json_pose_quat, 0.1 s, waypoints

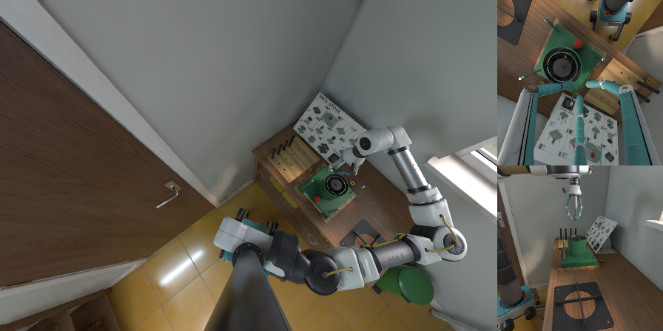R 487 -266 297, 0 0 -100, 46 89 0, 29, tips 0 -21 200, 18 10 199, -18 10 200. Base. Camera 33 11 1136, 34 15 -93, 39 -92 -1
{"arm": {"position": [0.487, -0.266, 0.297], "rotation": [0.001, 0.237, 0.971, 0.001], "gripper": 0.029, "thumb": [0.000, -0.021, 0.200], "index": [0.018, 0.010, 0.199], "middle": [-0.018, 0.010, 0.200]}, "base": [0.000, 0.000, 0.000]}

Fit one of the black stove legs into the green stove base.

{"arm": {"position": [0.523, -0.204, 0.306], "rotation": [0.001, 0.235, 0.972, 0.002], "thumb": [0.000, -0.020, 0.200], "index": [0.018, 0.011, 0.200], "middle": [-0.019, 0.010, 0.200]}, "base": [0.000, -0.001, -0.001]}
